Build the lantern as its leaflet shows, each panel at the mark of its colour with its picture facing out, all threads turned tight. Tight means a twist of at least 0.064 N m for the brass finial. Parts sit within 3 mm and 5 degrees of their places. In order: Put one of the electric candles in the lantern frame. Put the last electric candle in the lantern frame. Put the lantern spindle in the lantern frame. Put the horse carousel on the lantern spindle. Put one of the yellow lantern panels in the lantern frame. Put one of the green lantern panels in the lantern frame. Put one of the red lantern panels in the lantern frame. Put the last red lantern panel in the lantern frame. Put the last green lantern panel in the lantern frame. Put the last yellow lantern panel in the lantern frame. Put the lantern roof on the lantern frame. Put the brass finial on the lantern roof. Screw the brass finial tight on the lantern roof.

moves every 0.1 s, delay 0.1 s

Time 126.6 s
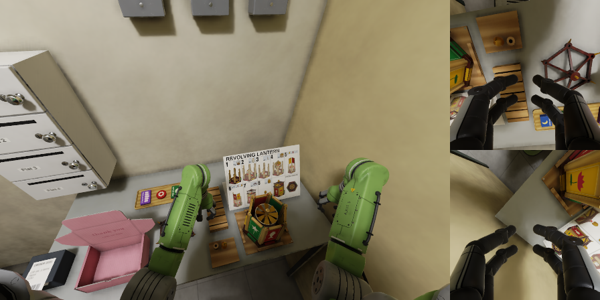C541 R604653335506599512413500550026t518479647i518521647m482520646r482479646e564621266 L474669336501600500400501492022t519519647i518481647m482481646r482519646e456625264

L450518500500494501500
L451518500500493501500
L453517500500493501500
L459514500501495501500
L467513499501496501500
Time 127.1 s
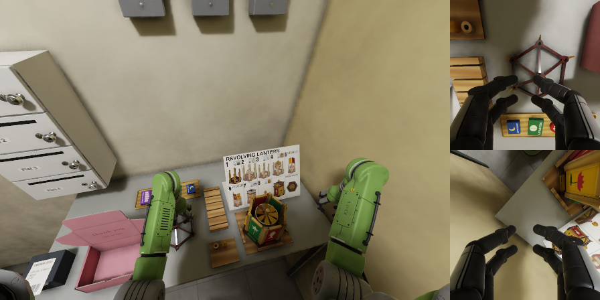C541 R604653335506599512413500550026t518479647i518521647m482520646r482479646e564621266 L448679336501600500402501480022t519519647i518481647m482481646r482519646e450629261

L480513499500497501500
L491512499
L497507499
hold
hold
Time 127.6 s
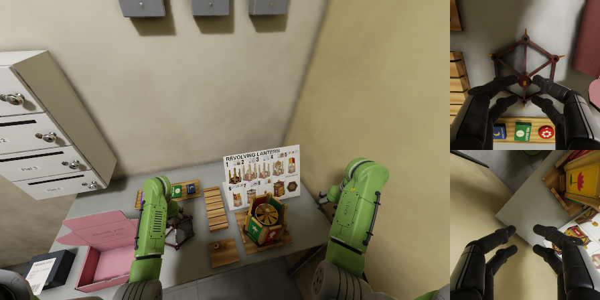C541 R604653335507599512413500550026t518479647i518521647m482520646r482479646e564621266 L440684336501600500403500477022t519519647i518481647m482481646r482519646e449632260

hold
hold
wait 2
L501500500
hold
L500499499
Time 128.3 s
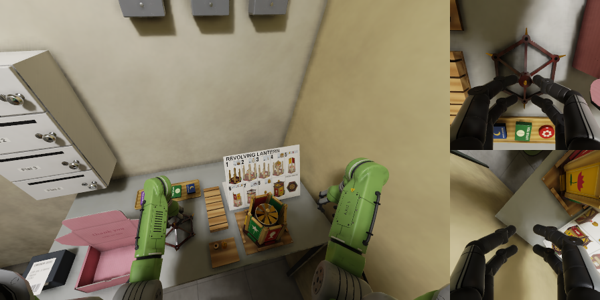C541 R604653335507599512413500550026t518479647i518521647m482520646r482479646e564621266 L440684336500600500403500477022t519519647i518481647m482481646r482519646e449632260

hold
hold
L499507499
L499515500
L499519500
L499518500
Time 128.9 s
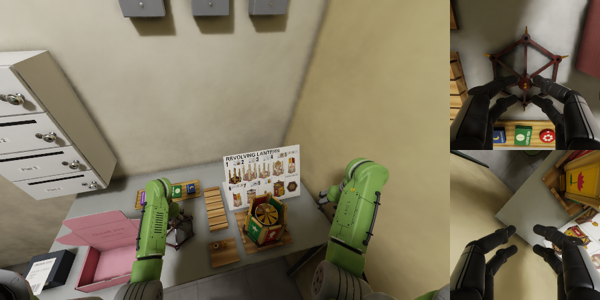C541 R604653335507599512413500550026t518479647i518521647m482520646r482479646e564621266 L440689337500600500403500477022t519519647i518481647m482481646r482519646e449633260

L500516499
L500513499
L500507499
hold
hold
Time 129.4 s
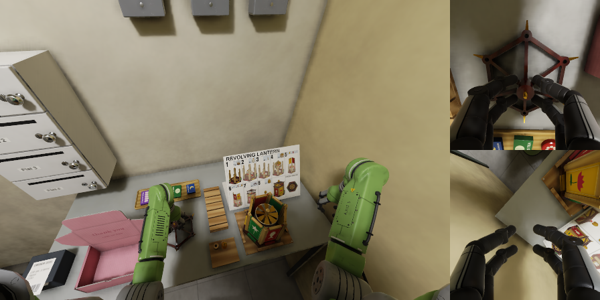C541 R604653335507599512413500550026t518479647i518521647m482520646r482479646e564621266 L440696337500600500403500477022t519519647i518481647m482481646r482519646e449636260

Lt500497500i500503500m500502500r500498500
Lt500494500i500505500m500504500r500496500
Li500505500m500504500r500496500
Lt500494500i500505500m500504500r500496500
Lt500494500i500505500m500504500r500495500
Lt500494500i500505500m500504500
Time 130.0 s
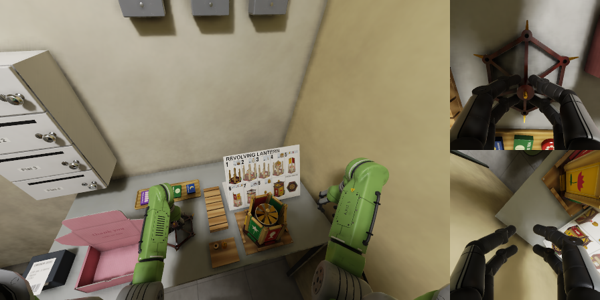C541 R604653335507599512413500550026t518479647i518521647m482520646r482479646e564621266 L440696337500600500403500477009t519512647i518487647m482485646r482514646e449636260

Lt500494500i500506500m500504500r500495500
Lt500495500i500506500m500505500r500495500
Li500506499m500505500r500498500
Lt500494497i500509496m500508497r500492497
Lt499488493i500517491m500516492r500484492
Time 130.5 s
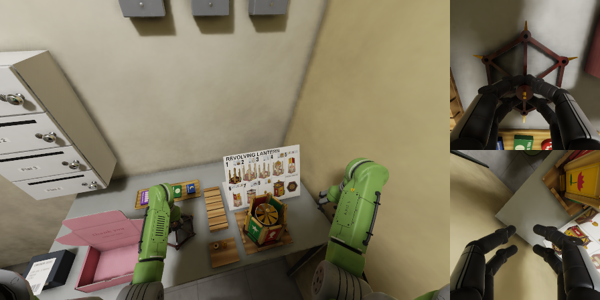C541 R604653335507599512413500550026t518479647i518521647m482520646r482479646e564621266 L440696337500600500403500477000t519506648i518492648m482489647r482510647e449636260

L499500499i500517490m500516491r500483491
Lt499487494i500518491m500515493r500484492
L499500499
L500501499
hold
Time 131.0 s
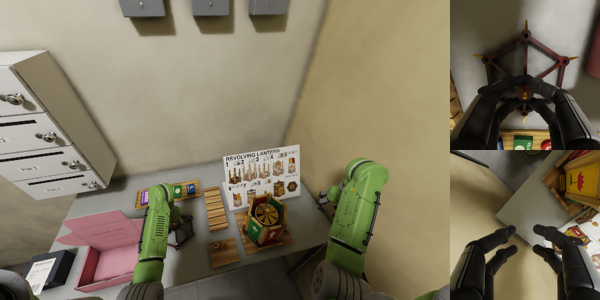C541 R604653335507599512413500550026t518479647i518521647m482520646r482479646e564621266 L440696337500600500403500477000t519504646i518493646m482494645r482506645e449636260

L500498499
L500491499
L502482499
L510473499500498500500
L520467500500496500500t499487493i500519490m500514493r500485493
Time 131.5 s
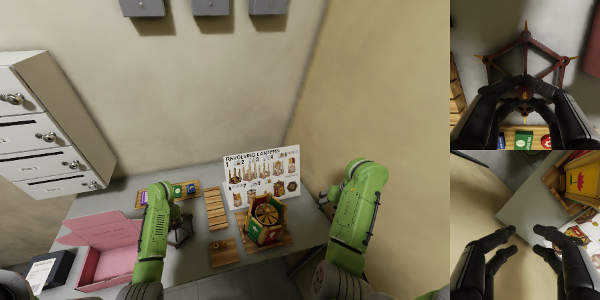C541 R604653335507599512413500550026t518479647i518521647m482520646r482479646e564621266 L441691336500600500403500476000t519504646i518493647m482494645r482506645e449635260

L530466500500495500500t499486492i500522488m500517491r500482491
L537466501500494500500t499484491i500524487m500519490r500480490
L541465501500493500500i500525486m500520489r500479489
L541465501499493500500t499484491
L541466500499493499500
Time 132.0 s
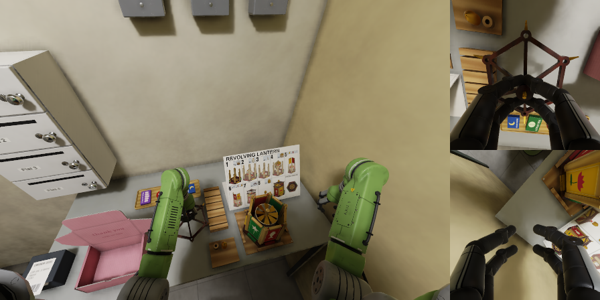C541 R604653335507599512413500550026t518479647i518521647m482520646r482479646e564621266 L459672337499600501406500466000t519503646i518493646m482494645r482505645e452629262

L541466500500493499500
L541465501500493499500
L541466501499493499500
L543470500499493499500
L546474500500493499500
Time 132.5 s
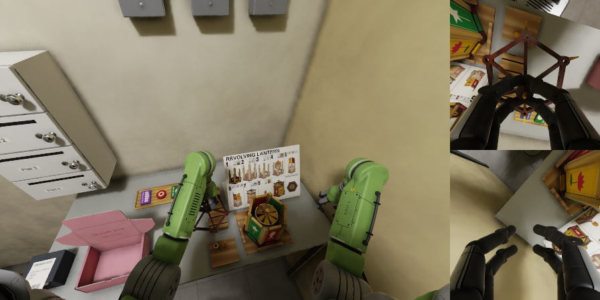C541 R604653335507599512413500550026t518479647i518521647m482520646r482479646e564621266 L483654338500600500412500453000t519503646i518493646m482494645r482505645e459619269

L548481501500493500500
L550487501500493500500
L551493500500493499500
L552497500501493499500
L552499501501493499500
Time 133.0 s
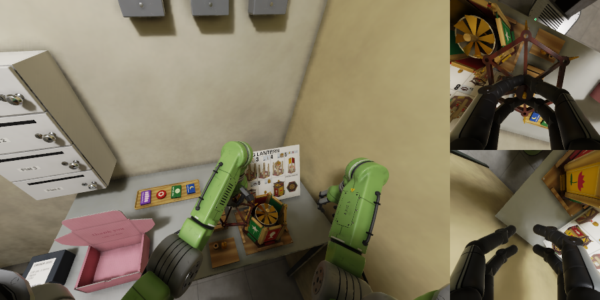C541 R604653335507599512413500550026t518479647i518521647m482520646r482479646e564621266 L510646339499600499419499442000t519503646i518493646m482494645r482505645e471611277

L551500501501494498500
L548500500501494498500
L542499500501494499500
L531499500500496499500
L519499500500498498500
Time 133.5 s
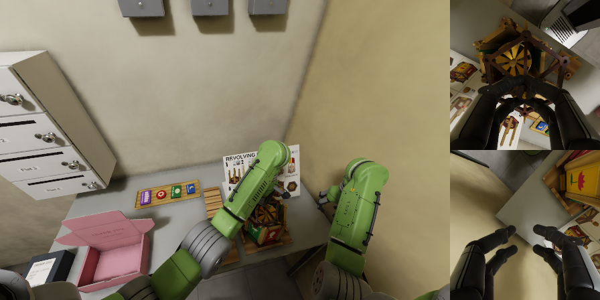C541 R603653335507599512413500550026t518479647i518521647m482520646r482479646e563621266 L537646340499600500426499433000t519503646i518493646m482494645r482505645e488611285

L508499499501499498500
L500499499
hold
hold
hold
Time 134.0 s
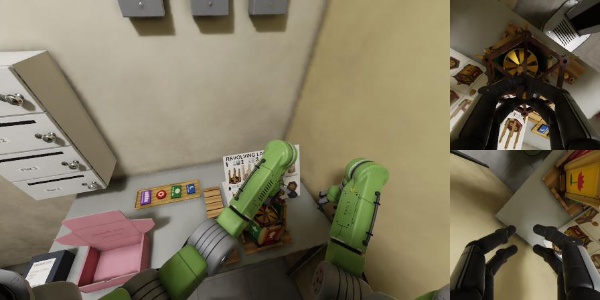C541 R603653335507599512413500550026t518479647i518521647m482520646r482479646e564621266 L540646340500600500427500431000t519503646i518493646m482494645r482505645e491611287

hold
L503501499
L508503498500501499500
L509504498501501498500
L508505499501500498500e503503501
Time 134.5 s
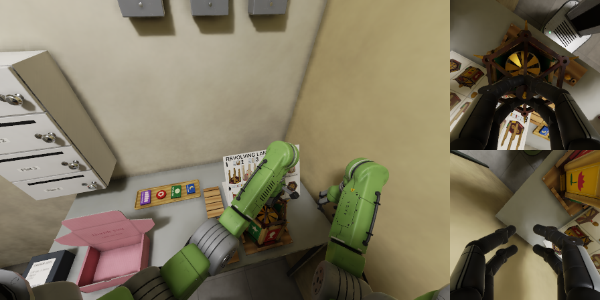C541 R603653335506599512413500550026t518479647i518521647m482520646r482479646e563621266 L543648340501600500427501432000t519503646i518493646m482494645r482505645e492612287

L505505499e501501501
L501505498500500499500e500502500
L499505498
L498505499
L498506499
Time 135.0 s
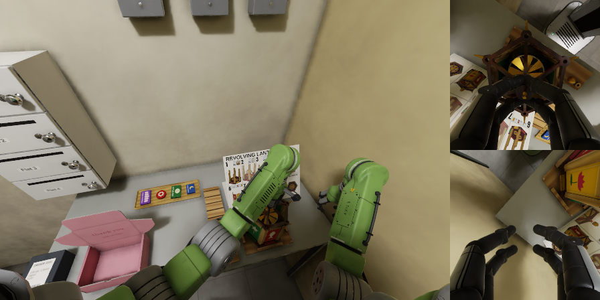C541 R603653335507599512413500550026t518479647i518521647m482520646r482479646e563621266 L545651340503600500427502432000t519504646i518493646m482494645r482505645e493613287

L499506499
L500502499
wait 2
L499500499t499486492i500522488m500517491r500483490
L499499499t499498496i500509494m500505496r500495496
Lt499511500i500494499m500492501r500509501
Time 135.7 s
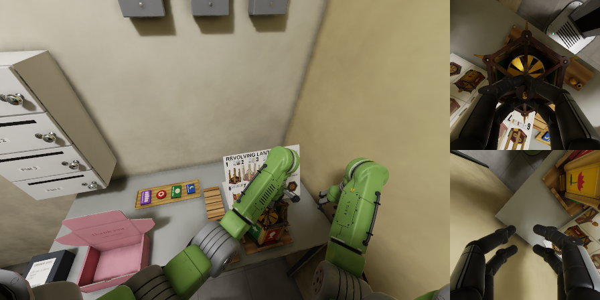C541 R604653335507599512413500550026t518479647i518521647m482520646r482479646e564621266 L545653341503600500427502432000t519504646i518493646m482494645r482505645e493614287

L499497499t499515501i500488501m500487502r500513502
L499490499t499514502i500486502m500485503r500514503
L497482498500501500500t500509501i500490501m500491502r500512502
L492474495500506500500t500502500i500496500m500497500r500504500
L485472492500511500500t500499500i500500499
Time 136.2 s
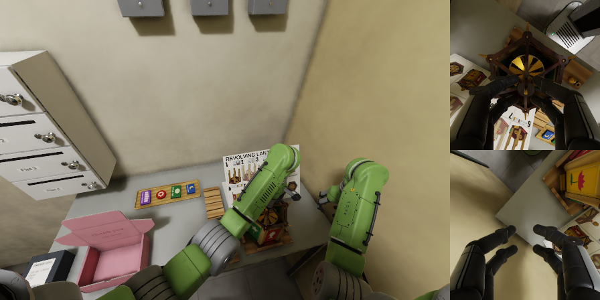C541 R603653335506599512413500550026t518479647i518521647m482520646r482479646e563621266 L545649340503600500426502432023t518520647i518481647m482481647r482519647e493612287

L476481488500518500500i500501500m500501500r500498500
L469493485500525501500
L466501484500528501500r500499500
L467505484499529501500
L470510486499530502500
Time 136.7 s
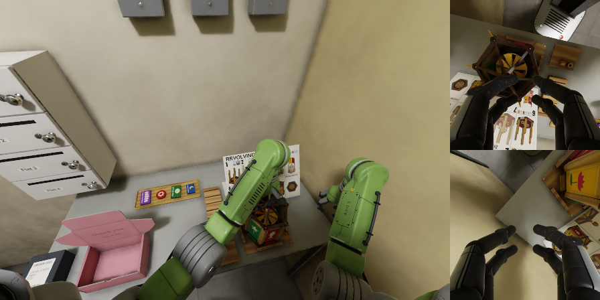C541 R603653335506599512413500550026t518479647i518521647m482520646r482479646e564620266 L532641334503600500407503464022t518519647i518481647m482481647r482519647e483608280

L473516487500530502500
L476523488500530501500
L478528489500529501500
L479530490500529501500
L480531491500529501500
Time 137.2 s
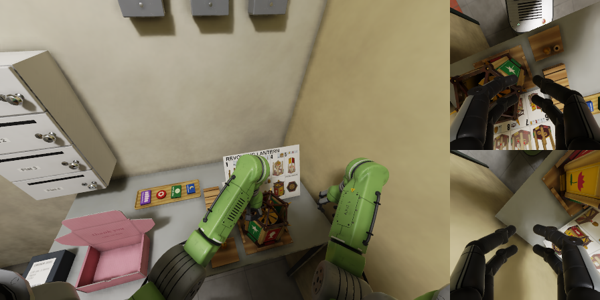C541 R604653335506599512413500550026t518479647i518521647m482520646r482479646e564621266 L519651328502600499402502520022t518519647i518481647m482481647r482519647e472614270

L481532491500529501500
L481532490501529501500
L481532490501529500500
L481532490500529500500
L481533490500529500500
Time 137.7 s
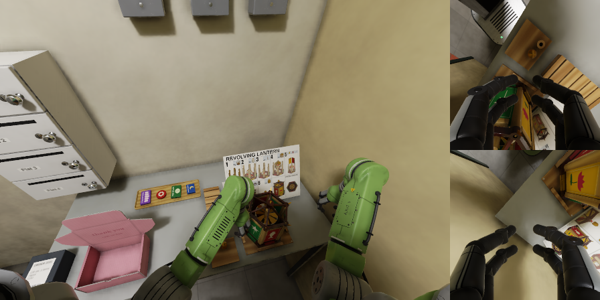C541 R604653335506599512413500550026t518479647i518521647m482520646r482479646e564621266 L509669323500600499428501569022t518519647i518481647m482481647r482519647e464622262

L482531491501528500500
L483529492501526500500
L485526493501523500500
L490522495501515500500
L495517497500506500500
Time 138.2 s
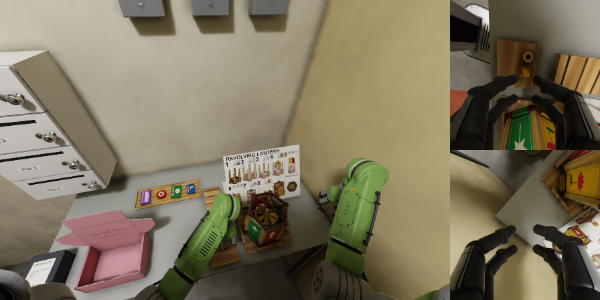C541 R604653335506599512413500550026t518479647i518521647m482520646r482479646e564621266 L500686319500600500472500596022t518519647i518481647m482481647r482519647e458628254

L498508499
hold
hold
L499507499t500498500i500502500m500502500r500498500
L499514498t500496498i500505498m500505498r500495498
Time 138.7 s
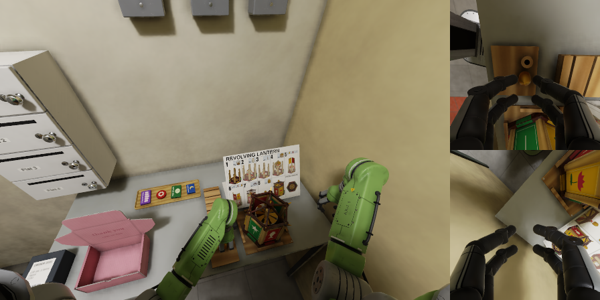C541 R604653335506599512413500550026t518479647i518521647m482520646r482479646e564621266 L498691318500600500477500597022t518519647i518481647m482481647r482519647e457630253

L499518498t500498500i500502500m500502500r500498500
L499518499
L499516499m500499501
L499513499
L500507499
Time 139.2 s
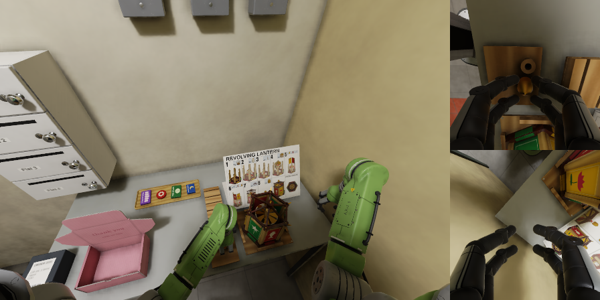C541 R604653335507599512413500550026t518479647i518521647m482520646r482479646e564621266 L498700318500600500477500597018t518517647i518483646m482483647r482517646e457633253

hold
hold
hold
Lt500494500i500505500m500505500r500495500
hold
Lt500494500i500505500m500505500r500495500
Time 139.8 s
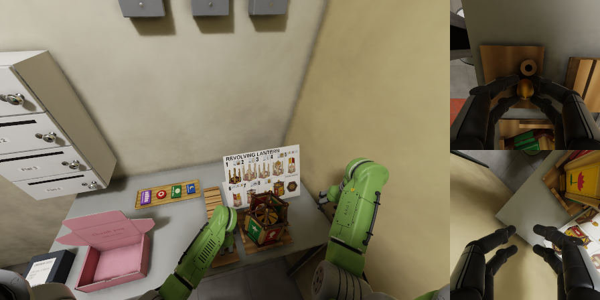C541 R604653335507599512413500550026t518479647i518521647m482520646r482479646e564621266 L498702318500600500477500597016t518515647i518484647m482484647r482516647e457633253

Lt500494500i500505500m500505500r500495500
Lt500494500i500505500m500505500r500495500
Lt500495500i500505500m500505500r500495500
Lt500500499i500506500m500501500r500495500
Lt500496498i500505498m500505498r500496498
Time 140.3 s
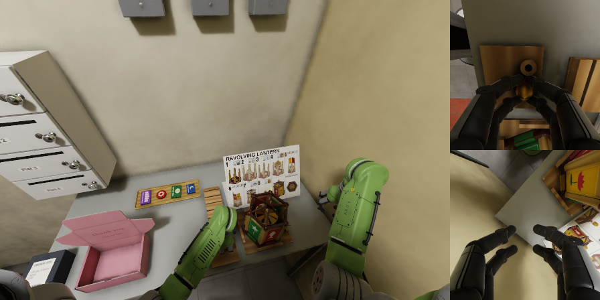C541 R604653335507599512413500550026t518479647i518521647m482520646r482479646e564621266 L498702318500600500477500597000t518507647i518491647m482491647r482509647e457633253

Lt500490495i500512494m500513494r500488494
Lt500485493i500518490m500520490r500482490
L499500499t500484493i500519490m500520490r500481490
L499501499
hold
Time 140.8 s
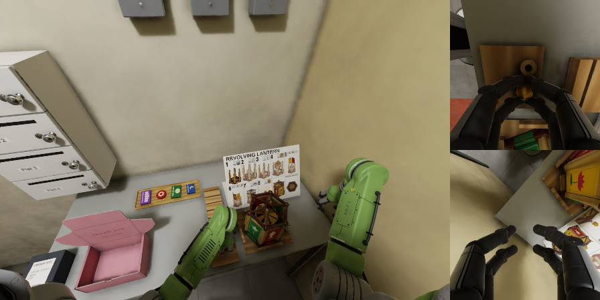C541 R604653335506599512413500550026t518479647i518521647m482520646r482479646e564621266 L498702318500600500477500597000t519504646i518493646m482494646r482506645e457633253

hold
L499495499
L499487499
L501478500501495500500i500519490
L505472502501487500500
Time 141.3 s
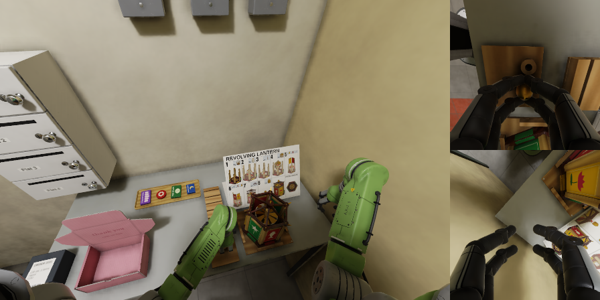C541 R604653335506599512413500550026t518479647i518521647m482520646r482479646e564621266 L498700318500600500477500597000t519504647i518493646m482494646r482505645e457633253

L508469503500479500500
L510470504499473500500
L511472505499471500500
L512472506500470500500
L511473505500470500500
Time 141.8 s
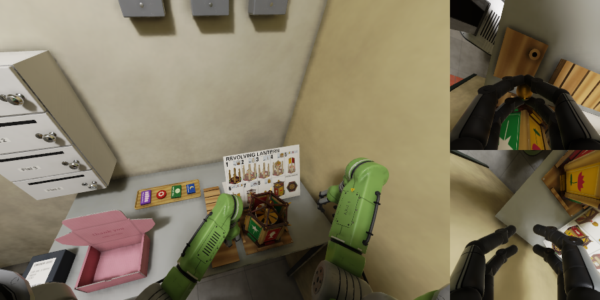C541 R604653335507599512413500550026t518479647i518521647m482520646r482479646e564621266 L503684320500600500440500580000t519504647i518493646m482494646r482505645e460629257

L511472504500471500500
L511472504500471500500
L511473504500470500500
L511472505500470499500
L511472505500471499500
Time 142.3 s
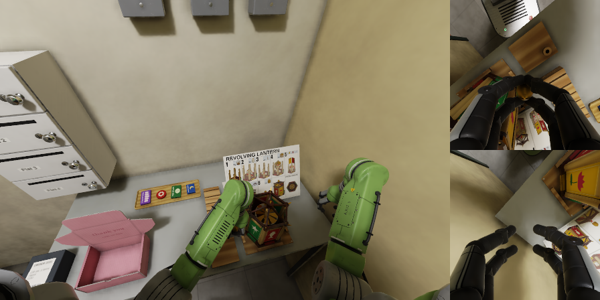C541 R604653335507599512413500550026t518479647i518521647m482520646r482479646e564621266 L510669323500600500406499534000t519504647i518493646m482494646r482505645e465625262

L511473505499471500500
L511473505499471500500
L511472505500471500500
L510472504500470500500
L511473504500470500500
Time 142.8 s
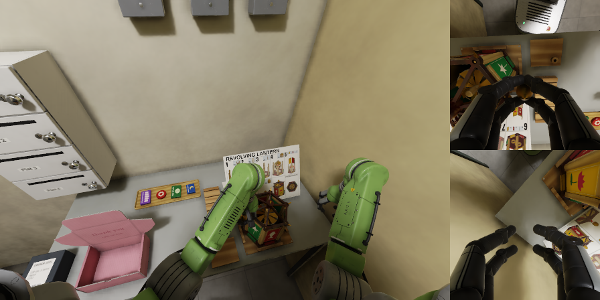C541 R604653335507599512413500550026t518479647i518521647m482520646r482479646e564621266 L516654327500600500402500478000t519504647i518493646m482494646r482505645e472618269

L513476505500471500500
L515480507501471500500
L518485508501471499500
L521490509500471499500
L523494510500470499500
